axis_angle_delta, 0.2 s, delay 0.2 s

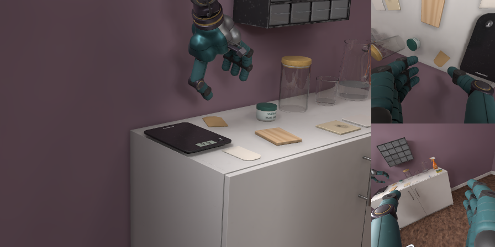R 716 -12 226, 24 96 -14, 92 -28 -28, 202, tips 0 -119 232, 37 116 235, 0 116 235, -37 116 235. L 128 1002 156, 48 29 -83, -87 0 -50, 91, tips 0 60 232, 37 -57 235, 0 -59 235, -37 -59 235. Camera -1078 -353 583, 59 75 -30, 79 -62 2

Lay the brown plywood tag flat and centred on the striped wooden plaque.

right position: 0.0 0.0 0.0; rotation: 0.80 -0.35 0.49 0.2
left position: 1.5 3.3 -3.1; rotation: -0.05 0.79 -0.61 17.1; gripper: 8.0; thumb: 0.0 -0.5 0.0; index: 0.0 0.5 0.0; middle: 0.0 0.6 0.0; ring: 0.0 0.6 0.0
